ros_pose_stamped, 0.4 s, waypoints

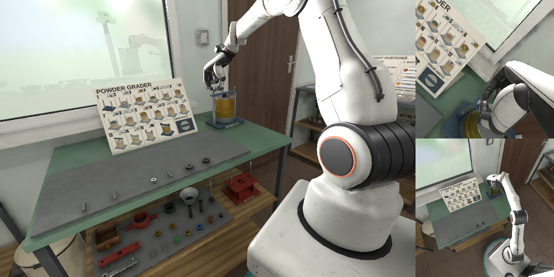R 716 -334 193, 3 -1 -100, 100 -7 3, 0, tips 24 52 155, 26 80 157, 9 63 96, -14 59 85, -30 57 77. Base. Camera 56 403 392, 63 -64 -43, -73 -68 -6
pose: {position: {x: 0.7160, y: -0.3338, z: 0.1933}, orientation: {x: 0.732, y: 0.681, z: 0.009, w: 0.013}}
gripper: {position: 0.0000}
thumb: {thumb_x: 0.0243, thumb_y: 0.0520, thumb_z: 0.1545}
index: {index_x: 0.0258, index_y: 0.0802, index_z: 0.1566}
middle: {middle_x: 0.0092, middle_y: 0.0627, middle_z: 0.0958}
ring: {ring_x: -0.0138, ring_y: 0.0590, ring_z: 0.0852}
little: {little_x: -0.0303, little_y: 0.0570, little_z: 0.0772}
base: {forward: 0.0000, left: 0.0000, turn_left: 0.000}

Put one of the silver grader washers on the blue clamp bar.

pose: {position: {x: 0.7158, y: -0.3331, z: 0.1904}, orientation: {x: 0.733, y: 0.680, z: 0.009, w: 0.012}}
thumb: {thumb_x: 0.0246, thumb_y: 0.0547, thumb_z: 0.1532}
index: {index_x: 0.0261, index_y: 0.0783, index_z: 0.1558}
middle: {middle_x: 0.0091, middle_y: 0.0625, middle_z: 0.0956}
ring: {ring_x: -0.0138, ring_y: 0.0591, ring_z: 0.0862}
little: {little_x: -0.0303, little_y: 0.0570, little_z: 0.0782}
base: {forward: 0.0001, left: 0.0002, turn_left: 0.000}
